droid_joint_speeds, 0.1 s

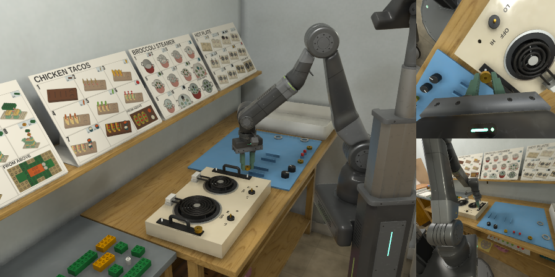R joints -81 30 101 0 49 -114, 189 397 113, 0 0 -100, -25 97 0, 26. Torso joints 454. Base. Camera -1191 588 830, 92 -3 -39, -4 -100 -3

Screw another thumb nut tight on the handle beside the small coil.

[-0.01, 0.02, 0.02, 0.00, -0.03, 0.01, 1.00, 0.000, 0.000, 0.000, 0.00]
